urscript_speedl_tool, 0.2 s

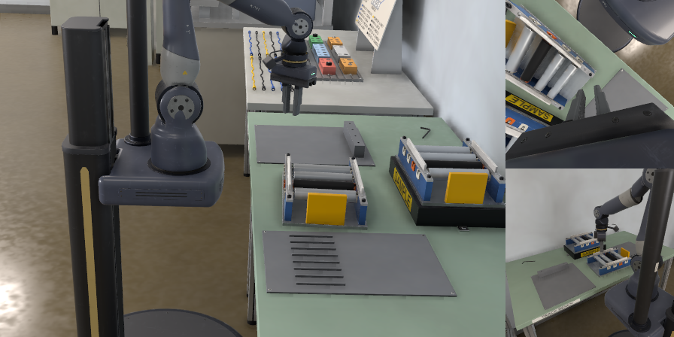R 123 563 1688, 0 100 0, -83 0 56, 19. Base. Camera 756, 2 40 92, 100 -4 0

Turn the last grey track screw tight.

speedl(in_tool([0.073, -0.080, -0.156, 0.02, -0.01, -0.50]), a=5)
rq_move(123)
set_base([0.000, 0.000, 0.00])
